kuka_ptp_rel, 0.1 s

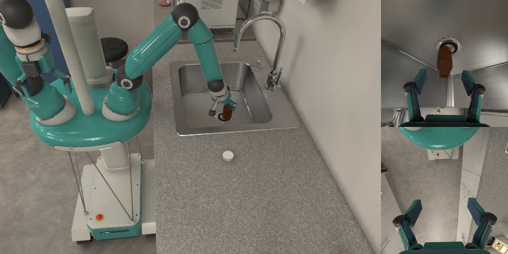R joints -47 25 68 -14 102 46, 371 14 1231, 0 0 -100, 0 100 0, 96. L joints 79 16 126 -89 31 144, 26 618 850, -41 33 -85, -63 -77 0, 76. Torso joints 538. Camera 1047 334 1741, -70 8 -71, 11 99 1

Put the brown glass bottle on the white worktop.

R: PTP_REL {A1 -0.05, A2 0.10, A3 -0.09, A4 -0.01, A5 0.03, A6 0.05}
L: PTP_REL {A1 0.94, A2 1.92, A3 -0.94, A4 -2.38, A5 -0.55, A6 1.90}
